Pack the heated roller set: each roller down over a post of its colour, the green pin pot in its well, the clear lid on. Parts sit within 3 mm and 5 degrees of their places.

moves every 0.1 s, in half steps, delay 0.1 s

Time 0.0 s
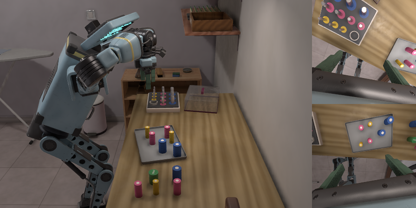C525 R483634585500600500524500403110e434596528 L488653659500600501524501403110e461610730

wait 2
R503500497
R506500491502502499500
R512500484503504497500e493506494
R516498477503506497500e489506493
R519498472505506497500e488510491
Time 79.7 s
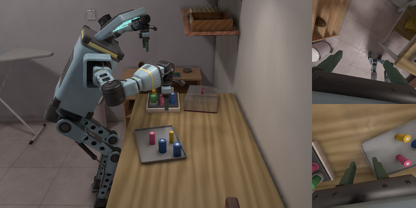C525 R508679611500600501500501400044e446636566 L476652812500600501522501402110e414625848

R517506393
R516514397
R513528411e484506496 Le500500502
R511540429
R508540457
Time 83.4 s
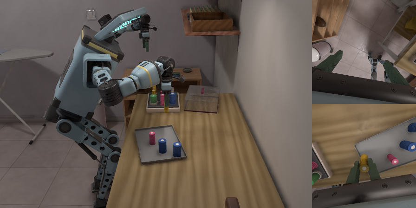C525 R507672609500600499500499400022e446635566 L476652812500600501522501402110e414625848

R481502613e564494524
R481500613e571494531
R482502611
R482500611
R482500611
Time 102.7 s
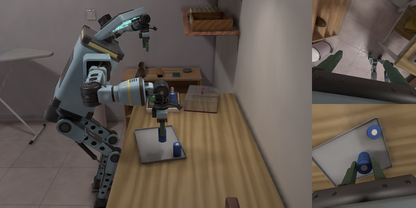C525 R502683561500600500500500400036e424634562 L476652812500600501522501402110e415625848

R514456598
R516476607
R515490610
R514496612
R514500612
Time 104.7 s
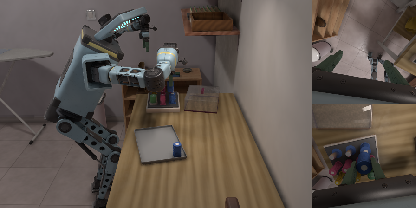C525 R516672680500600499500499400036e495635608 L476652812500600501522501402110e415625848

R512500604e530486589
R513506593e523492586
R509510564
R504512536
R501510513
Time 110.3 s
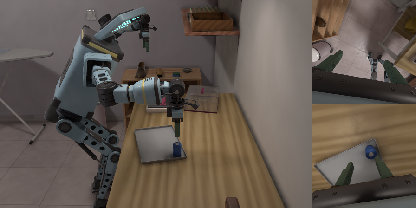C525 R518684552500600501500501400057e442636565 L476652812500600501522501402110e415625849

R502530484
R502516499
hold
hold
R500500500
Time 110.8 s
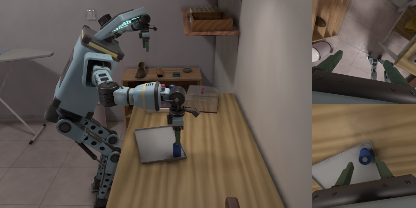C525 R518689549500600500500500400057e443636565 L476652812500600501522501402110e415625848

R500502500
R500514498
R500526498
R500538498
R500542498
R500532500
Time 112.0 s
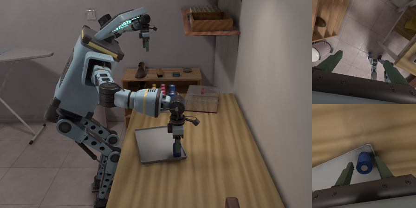C525 R518700548500600500500500400057e443637565 L476652812500600501522501402110e415625848

R500500500500500500460
R500500500500500500460
R500500500500500500490
R500500500500500500490
R500496500500500500490
R500474500
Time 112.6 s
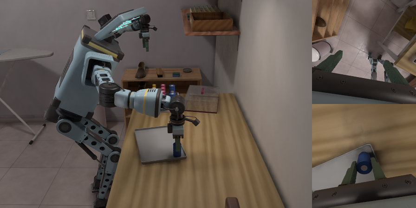C525 R518700548500600500500500400036e443637565 L476652812500600501522501402110e415625848

R500448502
R499422512
R500406525
R499412547
R499430572
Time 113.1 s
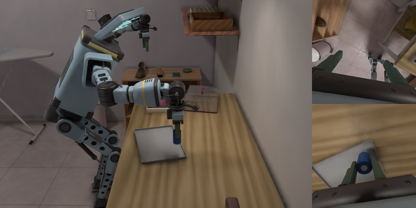C525 R519681552500600500500500400036e443635565 L476652812500600501522501402110e415625848

R501452589
R503470599
R504486606
R503496608
R501500609
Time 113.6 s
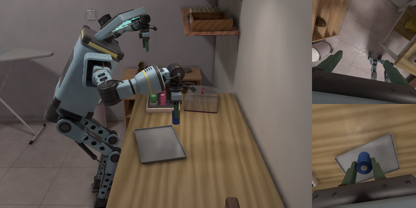C525 R519672578500600500500500400036e444635565 L476652812500600501522501402110e415625848

R501502607
R503502608
R503500608e545504517
R503500608e551502520
R503500608e556502526
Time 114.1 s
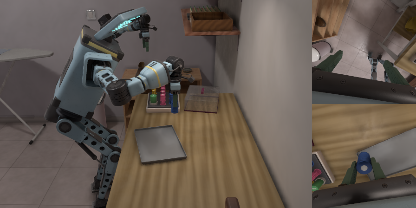C525 R519672608500600500500500400036e454636569 L476652812500600501522501402110e415625848

R501500607
R501498607
R503500608
R503502608
R501500607e565500555
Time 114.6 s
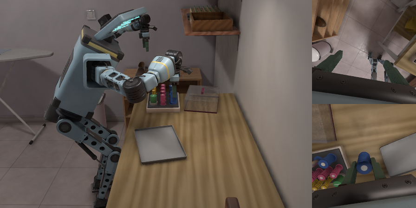C525 R519672638500600500500500400036e471638579 L476652812500600501522501402110e415625848

R501500607e565494563
R503500608e564496569
R503500608e559486572
R501498607e554484575
R502498605e550488582
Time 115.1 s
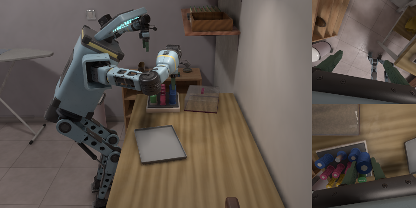C525 R519672668500600499500499400036e489637597 L476652812500600501522501402110e415625848

R501504599e544494582
R502504587e533496569
R500510560
R500512533
R499508512
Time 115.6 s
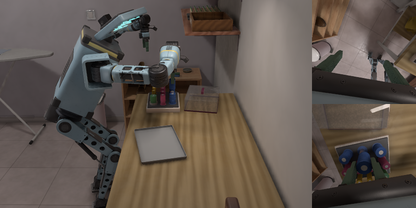C525 R519673690500600499500499400036e499635617 L476652812500600501522501402110e415625848

hold
R500500500
hold
R500502500
R500510500
R501520502
R501524502
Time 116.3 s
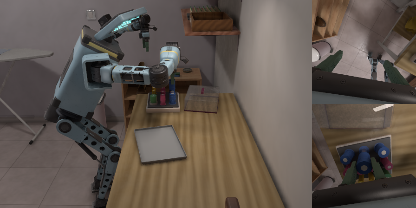C525 R519675691500600500500500400036e500636618 L476652812500600501522501402110e415625848

R500528500
R500536500
R500546500
R500548500
R500542500
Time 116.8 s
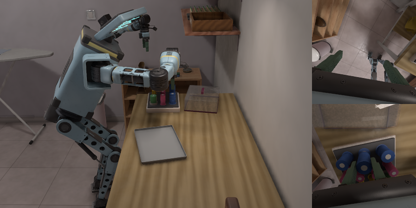C525 R519684691500600500500500400036e499641617 L476652812500600501522501402110e415625848

R500528500
R500516500500500500510
hold
hold
hold
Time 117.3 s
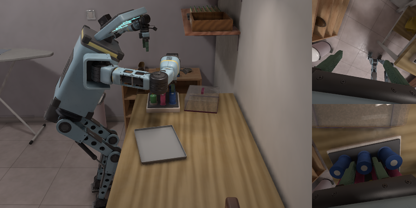C525 R519691691500600500500500400046e499644617 L476652812500600501522501402110e415625848

R500498500
R500486500
R500472500
R500464500
R502462500e502474500
R512464501500492500500
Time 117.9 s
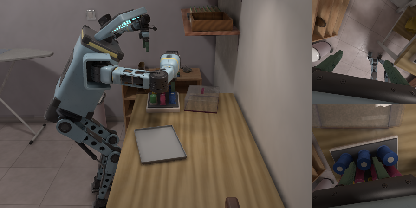C525 R519686691500600500500500400046e499642617 L476652812500600501522501402110e415625848

R525470500500484500496
R533482498500476500500
R538490497500468500500
R540496497500466500500
R540498497500466500500
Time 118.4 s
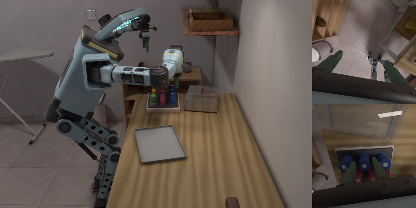C525 R526679691500600500518500402042e500638619 L476652812500600501522501402110e415625848

R540500497500464500500
R542500498500464500500
R542500498500466498500
R540500497500466498500
R540500497500464500500
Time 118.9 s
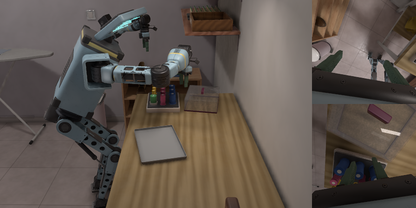C525 R538679690500600500549500413042e501638623 L476652812500600501522501402110e415625848

R539502499500464500500
R539502499500466498500
R542500498500466498500e504490519
R542500498500464500500e505486524
R540500497500466500500
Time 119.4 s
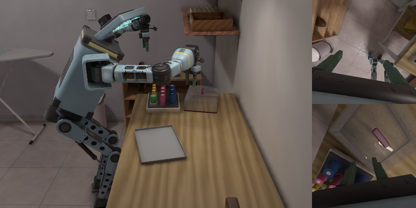C525 R549679690500600500575500434042e503637629 L476652812500600501522501402110e415625848

R540500497500466498500
R540498497500464498500
R539502499500464500500
R539502499500466500500
R535500498500474498500
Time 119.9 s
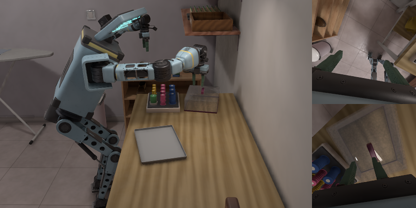C525 R560679689499600500593501463042e504635637 L476652812500600501522501402110e415626848

R527500498500480498500
R515500499
hold
hold
hold
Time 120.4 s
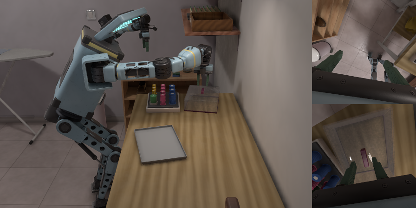C525 R566679689500600500597500477042e504634643 L476652812500600501522501402110e415626848

R502518499
R507534498
R504542499
R500540500
R500528500
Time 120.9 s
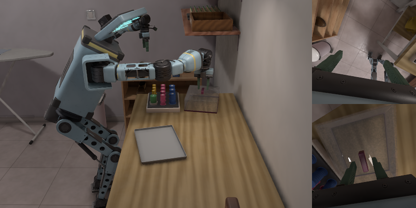C525 R567686689500600500597500477042e504637644 L476652812500600501522501402110e415626848

R500516500
R500508500
hold
hold
R500500500500500500460
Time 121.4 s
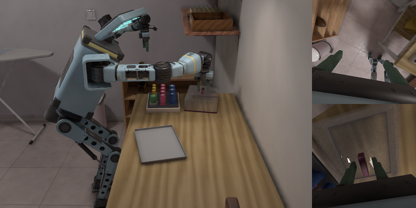C525 R567690689500600500597500477042e504640643 L476652812500600501522501402110e415626848

R500500500500500500460
R500500500500500500468
hold
R500496500
R500474500
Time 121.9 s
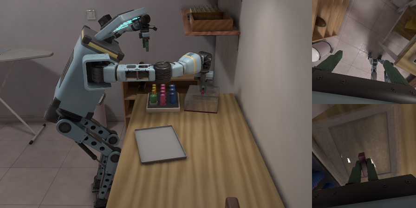C525 R567690689500600500597500477015e504640643 L476652812500600501522501402110e415626848

R500444500
R500414502e501446513
R498396501e498438516
R489388502500498500500
R475402502500496500500
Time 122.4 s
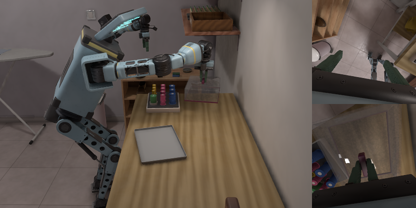C525 R567670688500600500597500477015e504630645 L476652812500600501522501402110e415625848

R452438503500494500500
R432472502500492500500
R418490501500492500500e491494426 Le500500500
R404494504500492500500e487488427
R393496507500492500500e481480432
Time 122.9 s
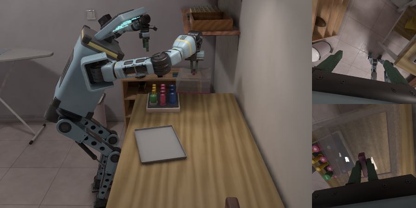C525 R550658689501600500599499483015e502624634 L476652812500600501522501402110e415625848

R389500507500490502500e482482444
R388500504500490502500e484492453
R389498507500492502500e488498464
R393500507500492502500e490496473
R402502505500490500500e492494482
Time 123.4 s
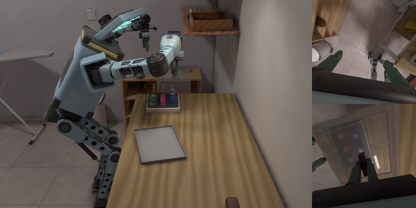C525 R520658690500600500600499491015e498621619 L476652812500600501522501402110e415626848

R419506505502490500500e495498488
R450514502501494502500
R477518503500496502500
hold
hold
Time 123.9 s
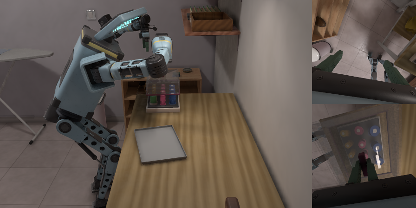C525 R505662691500600500600500498015e497622616 L476652812500600501522501402110e415626848

hold
R498514501
R497532503
R498550501
R500558500
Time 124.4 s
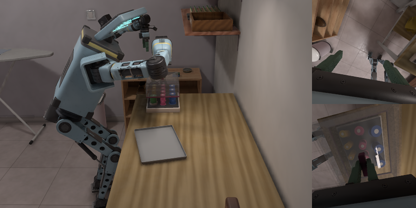C525 R504667692500600500600500498015e498624616 L476652812500600501522501402110e415626848

R500556498
R500544500
R500532502
R498522501e500504500
R498518500
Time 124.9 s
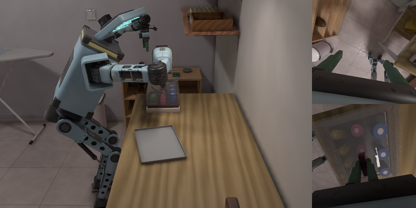C525 R504680692500600500600500498015e498631615 L476652812500600501522501402110e415626848

R500518498
R500512500
hold
hold
R500506500498502500535
hold
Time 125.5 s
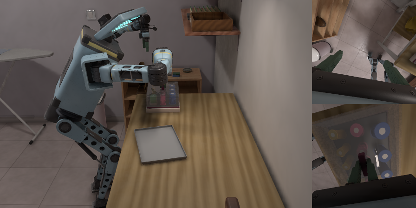C525 R504682692500600501600500498015e498632614 L476652812500600501522501402110e415625848

hold
hold
hold
hold
R500488500
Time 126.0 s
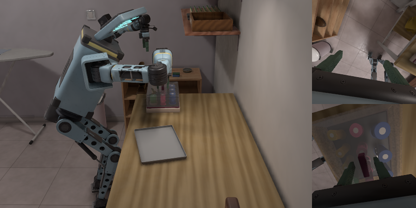C525 R504683692500600500600500497050e498632615 L476652812500600501522501402110e415625849

R500466500
R498442493
R493424480
R487424458
R481440434e467472441
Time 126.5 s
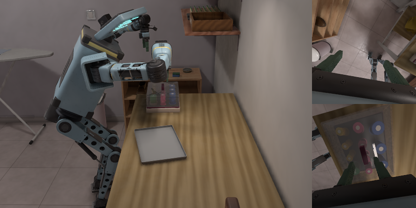C525 R503669689500600500600500497050e497627613 L476652812500600501522501402110e415625849

R475458416e455480423
R472472409
R473480413500498500500
R478484421
R482488438
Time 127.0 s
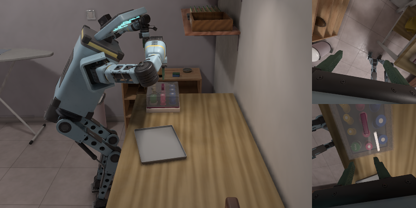C525 R497660666500600500600500498050e485624594 L476652812500600501522501402110e415626848

R487492460
R493496478
hold
hold
hold
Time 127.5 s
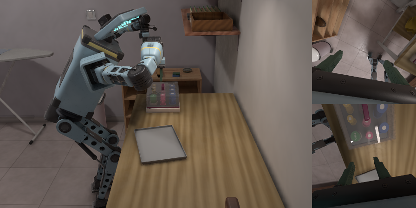C525 R494658658500600500600500498050e478625586 L476652812500600501522501402110e415626849

hold
hold
hold
hold
hold
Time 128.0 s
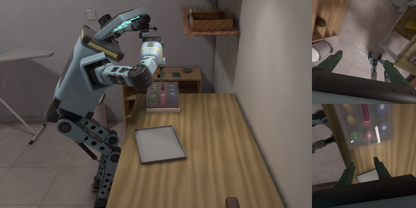C525 R494658658500600500600500498050e478625586 L476652812500600501522501402110e415626848

hold
hold
hold
hold
hold
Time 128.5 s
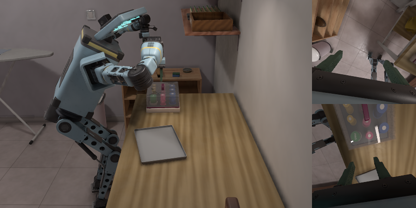C525 R494658658500600500600500498050e478625586 L476652812500600501522501402110e415626848

done
